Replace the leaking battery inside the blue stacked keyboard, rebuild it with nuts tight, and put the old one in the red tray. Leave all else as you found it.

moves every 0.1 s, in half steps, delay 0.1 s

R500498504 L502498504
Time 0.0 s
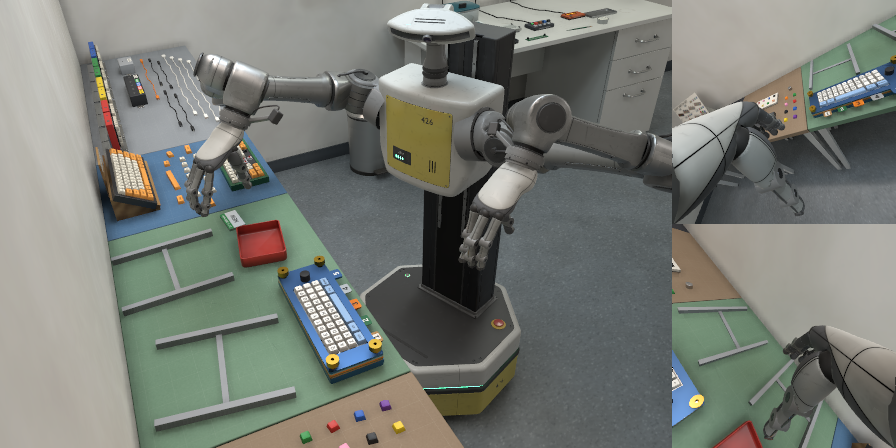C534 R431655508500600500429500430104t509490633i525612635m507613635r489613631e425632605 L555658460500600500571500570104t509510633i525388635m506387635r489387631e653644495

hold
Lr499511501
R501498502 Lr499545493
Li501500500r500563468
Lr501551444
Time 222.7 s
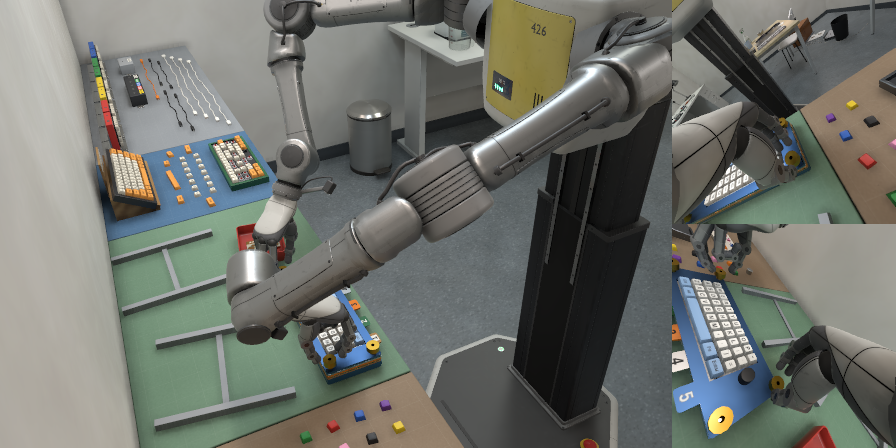C534 R456694499499600500452500412030t515528634i526574635m507573635r489544571e470584585 L481694433500600499414500449030t515473634i526427635m507426635r489456571e527600412

R501500503501384498500 L503498499503384503500
R501498503501384498500 L503498499504382502500e574492409
R502498501499384497500 L504498500502384501500
R502496501499384497500 L504498500501384503500
R502498501501384498500 L504496502503384503500
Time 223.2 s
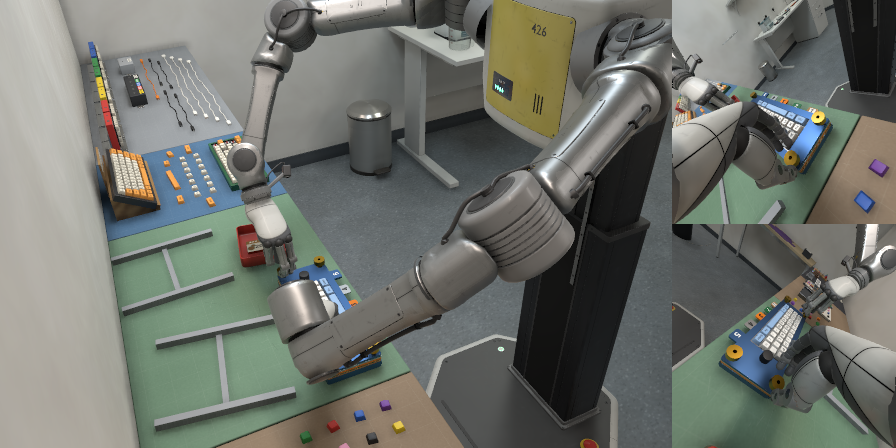C534 R456694500499600500550500414030t515528634i526574635m507573635r489543571e470589582 L481694433501600499500499400030t515473634i526427635m507426635r489456571e544598390

R500496500501384498500 L504498502503382503500
R501498498503382499500 L506498502501382503500
R501498498502384501500 L502496505501384503500
R503498499502384501500 L501494507501384503500
R502496501502384501500 L500494506501384503500e435438547
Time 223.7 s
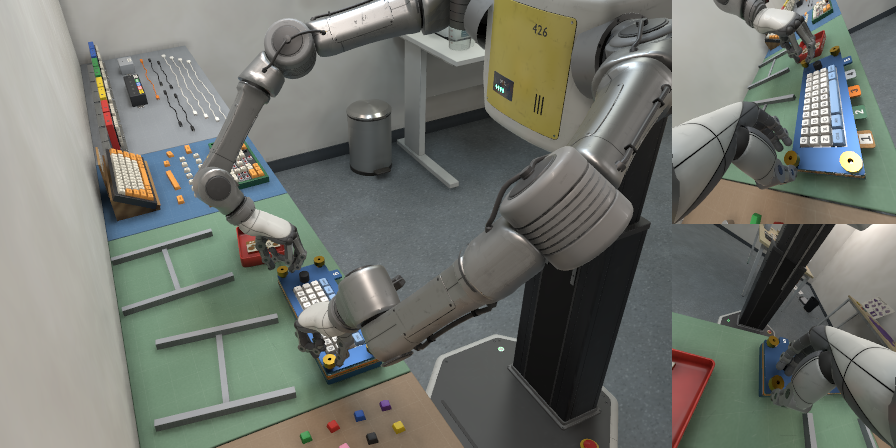C534 R456694500500600499600500498030t515528634i526574635m507573635r489543571e470595556 L481694433501600501586500449030t515473634i526427635m507426635r489456571e553586380

R502496501502384501500 L501496503498384504500e464496530
R504496500504384502500e522494420 L508500497496384500500e485550515
R503496497504382502500 L512502496496384498500
R503498499502382501500 L511502500497384497500
R502498501502384501500e508464464 L505500504496384498500e447544560
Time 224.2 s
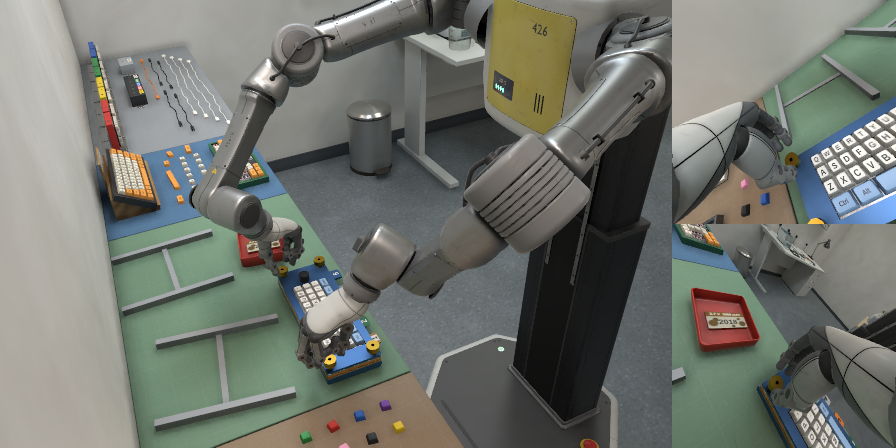C534 R456694499500600499553500585030t515528634i526574635m507573635r489543571e474592536 L481694432499600502588500547030t515473634i526427635m507426635r489456571e544585387

R502502501501396503500 L504504506496396498500
R502514501501422503500 L503512508496422498500
R502520501502452501500 L504518506496454498500e477534536
R504514500500478500500 L505514504496480498500e483520525
R503502499500494500500 Le490504513
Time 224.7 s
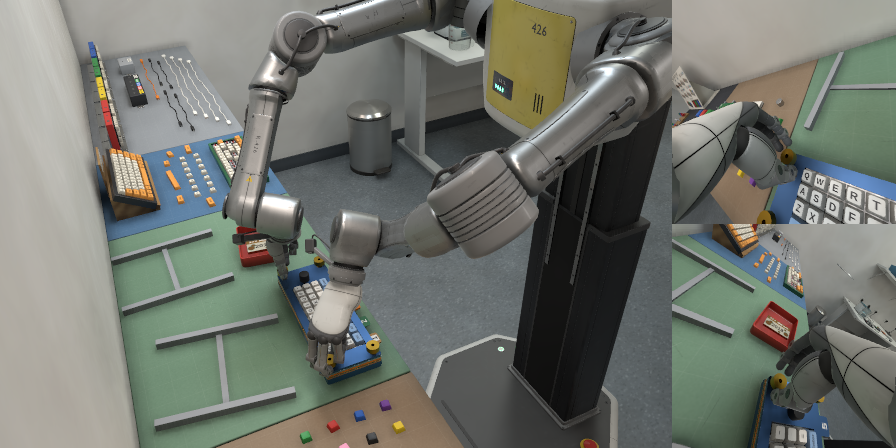C534 R455697500500600500486500599030t515528634i526574635m507573635r489543571e475585530 L481697433500600501538499592030t515473634i526427635m507426635r489456571e536595398

hold
hold
R504500502500502500500t501504500i500497500m500497500 Lt501497500i500502500m500503500
R504498502500504500500t501506500i500495500m500495500 L500498500t501495500i500504500m500505500
Ri500495500m500495500 L500498500500502500500t501495500m500505500
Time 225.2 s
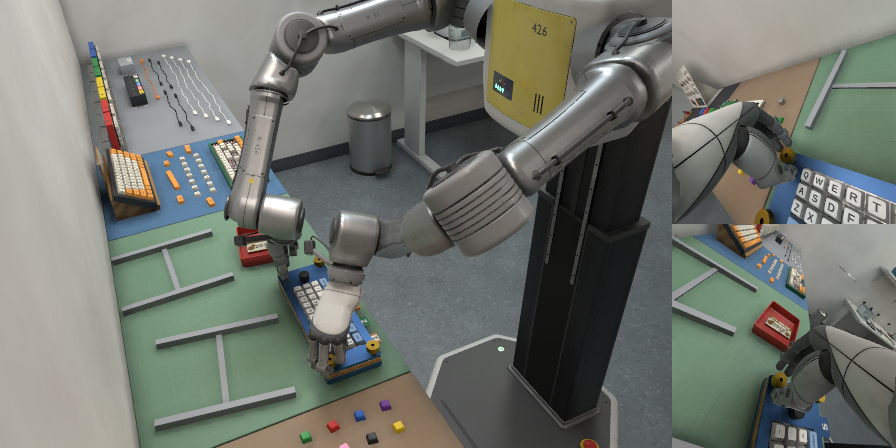C534 R456697499500600500486500599026t515530634i526572636m507572635r489543571e476585529 L481697433500600500538500593027t515471634i526428635m507427635r489456571e535595399

R501498503t501505500i500495500m500495500 Lt501496500i499504500m500505500
R501498503500502500500t500500499i500495500m500495500 L502496501499504502500t500501500i500504500m500505500
R501498503500504500500i500497500m500495500 Lt500501500i500504500m500505500
Rt501505499m500499499 L502498501500502500500i500504500m500500499
R502498501499504502500t501512498i499497499m500498498r500500498 L501498503500502500500i500505500m500499499
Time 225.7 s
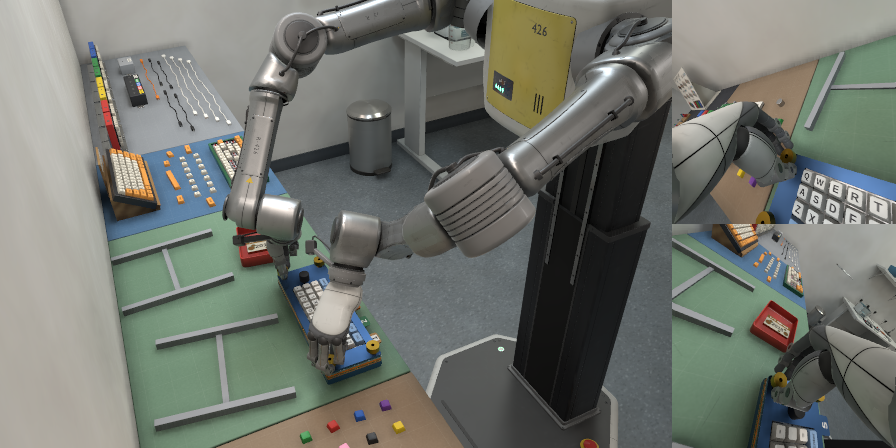C534 R456697500500600500489500599019t515531634i526567636m507565636r489543571e476585529 L481697432499600500540500592020t515470635i526433635m507433636r489456571e535595399

R502498501499506502500t502517496i499494498m500495497r500500497 L501498503500506500500t500495499i499501500m500504499
R501498503500510500500t502517495i499493497m500494497r500500497 L503498503500512500500t501491498i499502499m500507499r500500498
R501498503500528500500t502516495i499492497m500493497r500500497 L503498503500530500500t501488497i499503498m500507498r500500497
R501498503500550500500t501516496r500500497 L503498503500550500500t501489497i499504498r500500497
R501498503500580500500t501516496r500500497 L502498501500580500500t501490497i499505498r500500497e525472465
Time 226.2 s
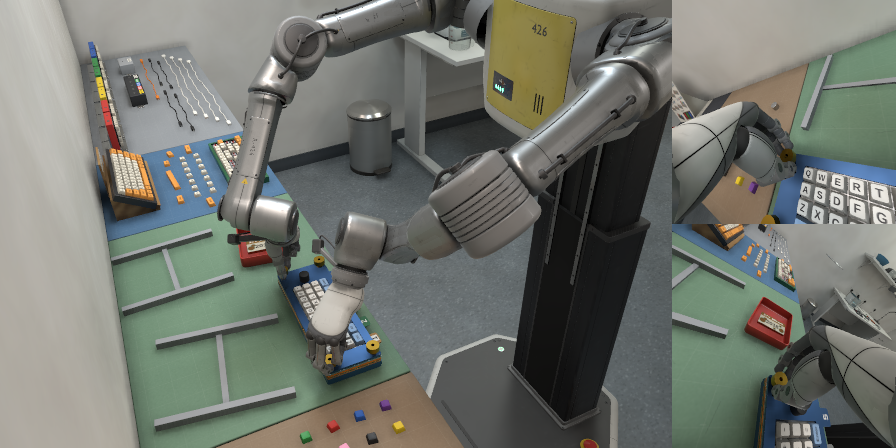C534 R456697499500600500503500600016t516533634i526566635m507566635r489544567e476587530 L481697433500600500553500585017t516467634i526434635m507434636r489456569e536594397

R501498503500604500500t501516496r500500497 L502498501500602500500t501490497m499507497r500500497
R501498503498616499500t502516495r500501497 L502498501500614500500t501488497i499505499r500500497e545462449
R502498505497618501500t502516495r500501497 L501498503502618501500t501486496i499506498m499508497r500499497
R502498505498618499500t502515496 L501496503502620501500t501486496r500499497e545482458
R502500505500618500500t502516496r500501498 L502498501502618501500t501485496r500499497
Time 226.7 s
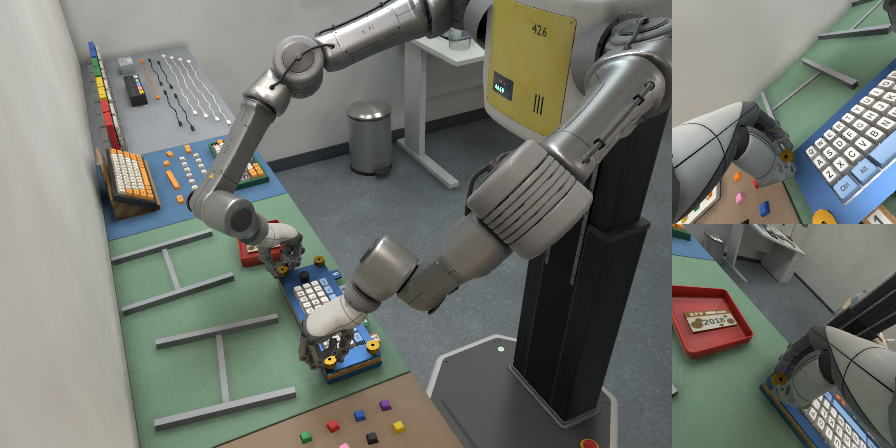C534 R456697499499600500582501558017t516533635i526566635m507566635r489545562e474599538 L481697433500600499600500509017t515468634i525435635m506435635r489456564e545586386

R502500505498618499500t502516495 L502498501502618501500t501485496
R504498506498618499500t502516495r500501499 L502498501501618498500t501485496r500499498
R502498505498620499500t502516495i498493498r500501499e490500613 L503498499501618498500t500485496m500506498
R502498505498620499500 L503498499501618498500t500485496r500499499
R504498506498620499500 L501498498503618499500t500485496
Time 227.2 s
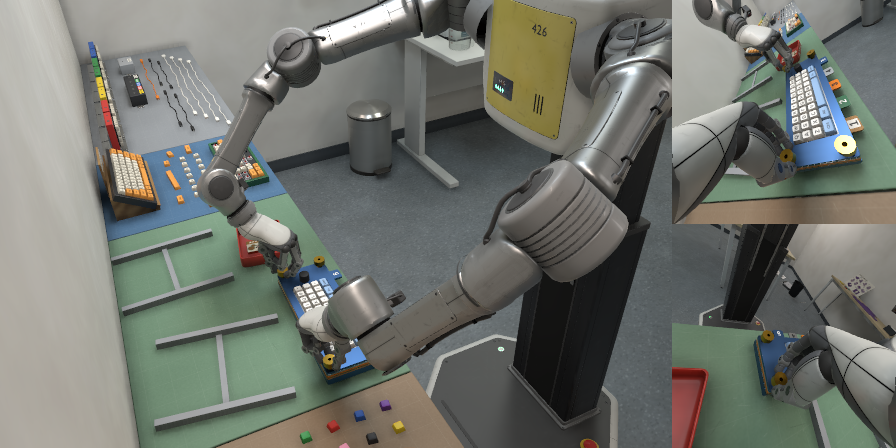C534 R455697499499600501591501459016t516533634i526566635m507566635r489546560e471602562 L481697433500600499558499418016t516468634i525435635m506435636r489454560e553590381

R505498504496618500500 L500498500503618499500t500486496m500507497
R505498504496618500500 L500498500501618498500t500487496
R505498504497618501500 L499498502498616499500t499487496
R506498500498620499500 L499498502498616499500t499487496
R508498497498618499500t502515496 L500498500498618499500t499487496
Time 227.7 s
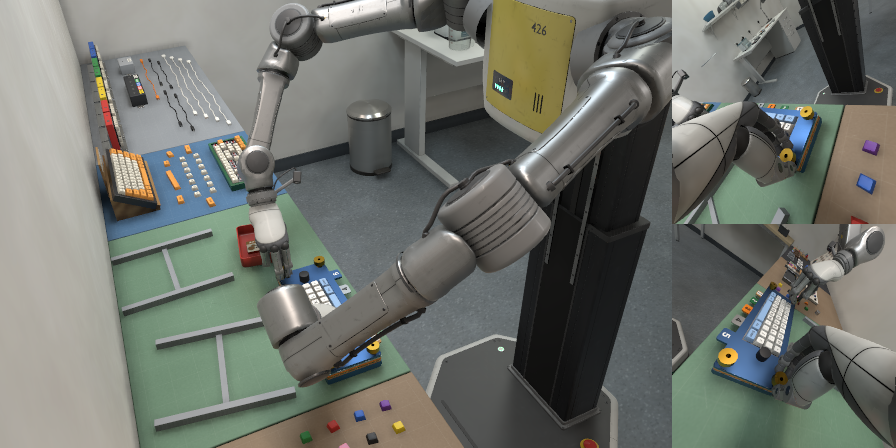C534 R455698499500600501510501401016t516534634i526567635m507566635r489546560e472596587 L481697433499600500459500409016t516467634i525434635m506435636r489454560e539599395

R508498497496618500500t502515496e481424436 L502498501498618499500t499487496
R504496495497618501500t502516495e486458434 L501498503498618499500t499487496
R503496497499618502500t502517495i499494498m500495498e495514459 L501498503496616498500t499487496
R506498500504618502500e499544461 L501498503496618498500t499487496
R506498502504618502500 L501498503498618499500t499487496e470472557
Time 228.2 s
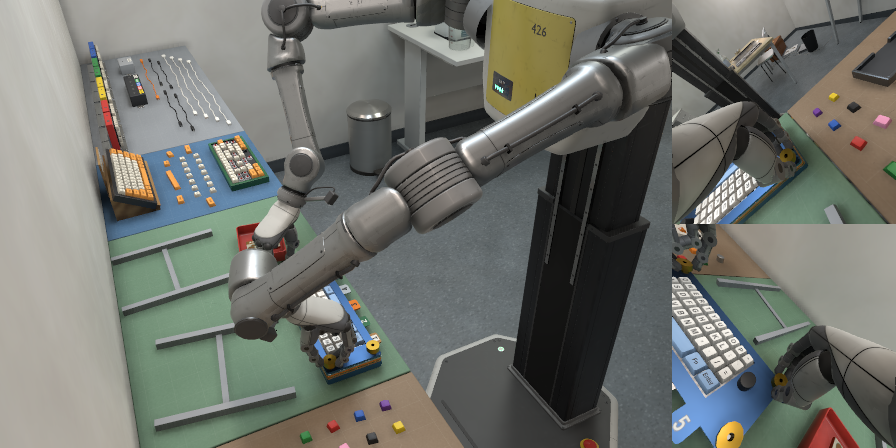C534 R455697499501600498419500441017t515532635i526565635m507565635r489546560e469584578 L481697432499600500401499489016t516467634i525434635m506435635r489454560e524600417

R506498500504618502500t502518495 L501498503498618499500t498487496
R505498498504618502500t502517495e502544421 L502498501498618499500t498487496e483462525
R505498498504610502500t502517495 L501498503498610499500t498486496
R504498500504572502500t502516495m499494498 L501498503500572500500t498486496
Rt502516495e503512471 Lt498486496
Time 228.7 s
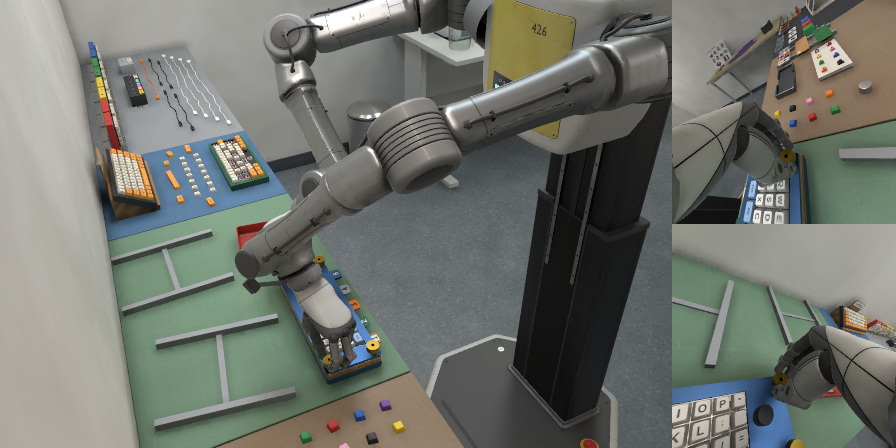C534 R456698500501600499406501535017t516533634i526566635m507566635r489546560e469595564 L481698432500600500437500577016t516467634i525434635m506435635r489454560e519589425

R503498499502506501500t502516496 Lt498486496
Rt502516496 L503498503499500502500t498486496
Rt502516496 Lt498487496
Rt502516495 Lt497487496
Rt501512496i499494498m500495498 Lt498490498i499505499m500506498
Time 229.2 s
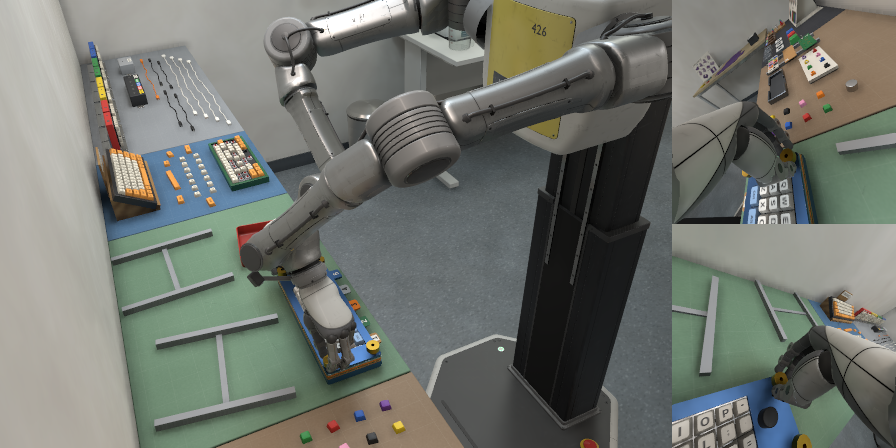C534 R456698500500600500409500540017t516534635i526567635m506566635r489546560e470596561 L481698432500600500441500581017t516467634i525434635m506435636r489454560e518586425

Rt500504499i500498499m500498499 Lt499497499i500502499m500502499
R502498501499498502500t500499500i500501500m500501500 L502498501500498500500t500501500i500499500m500499500
R502496501499494502500 L502496501500494500500
R502492501500490500500i500501500m500501500 L502492501500490500500t500501500i500499500
R502484501500478500500t500499500i500501500m500501500 L502484501500478500500t500501500i500499500m500499500
R502478501500460500500t500497500i500503500m500503500 L502478501500460500500t500503500i500497500m500498500
R502482501500430500500t499494500i500506500m500506500r500499503e494464545 L502482501500430500500t499504500i500496500m500496499
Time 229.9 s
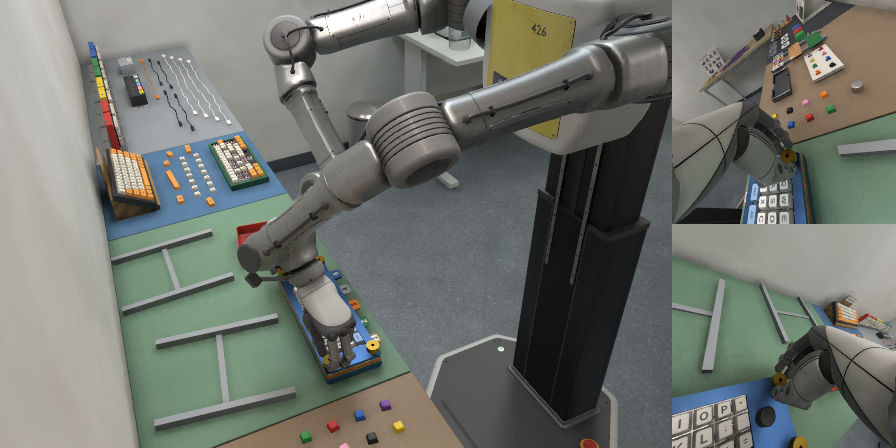C534 R456696500500600500405500533021t515532635i526569635m506568635r489546560e469594563 L481696433500600500435500576021t515469634i526432635m506432636r489454560e519587425

R502492501500404500500t499496500i500504500r500498506e496460557 L504492502502402501500t500502500m500495499r500501503
R502498501500388500500r500497507e500464569 L504500500502388501500t500501500i500498500m500496500r500501506
R503498499498384499500r500499506e503464572 L503500497502384501500i500498500r500501506
R502498501498382499500t500501500i499500500r500500505 L503500497502384501500m501499500r500501506
R504498502498382499500 L505500498502384501500r500501505
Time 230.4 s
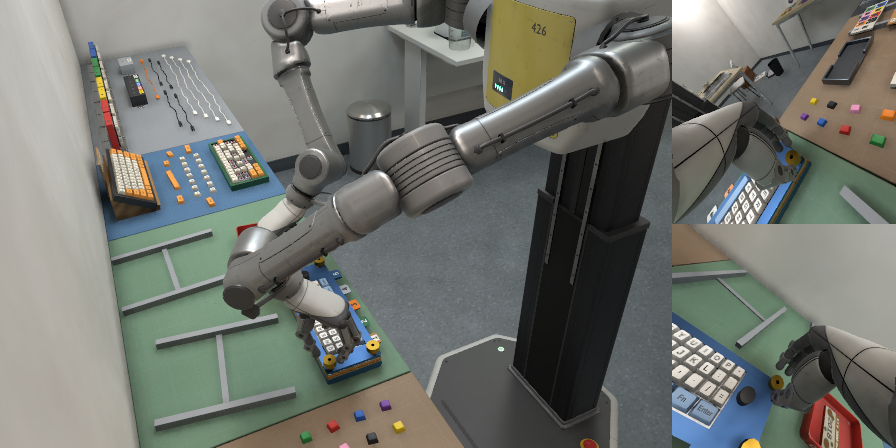C534 R455694499499600501411500454031t515527635i526574635m506574635r489543568e469585577 L481694433500600500400500503029t515472634i526427635m506427635r489455566e523597419

R503498503498382499500r500500502 L505500498502384501500r500501504
R503498503499384497500 L505500498502384501500
R500498504501384498500 L503498497502384501500
R501498503501384498500 L503498499501384503500
R500498500499384497500 L504498500501384503500
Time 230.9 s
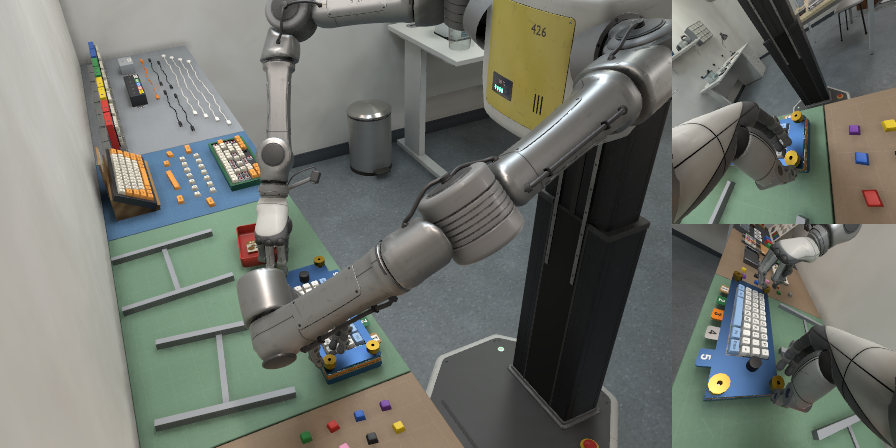C534 R456694499499600501495501400030t515528635i525574635m506574635r489544571e470586587 L481694433500600499445499416030t515472634i526426635m507426635r489456571e536601400

R502498501499384497500 L504498500501384503500
R500496500501384498500 L504498500503384503500e573478433
R501496498501384498500 L504498502503384503500
R502496496501384498500 L504496502501382503500
R503498499502384501500 L504498506501384503500
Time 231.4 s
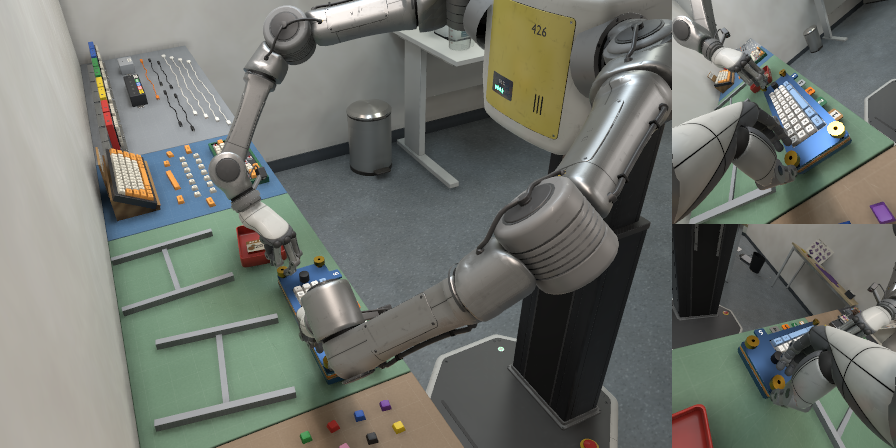C534 R456694500499600499583500444030t515528635i525574635m506574635r489544571e469593570 L481694432501600499543499410030t515472634i526426635m507426635r489456571e554595381

R503498499502384501500 L501496509503384503500
R503496499502384501500 L501494509503384503500e427418552
R502498501502384501500 L500494500498382504500e443460548
R502496501504384502500 L504498495496384500500e472522525
R505496498504384502500e519486428 L510502496496384498500e491570511
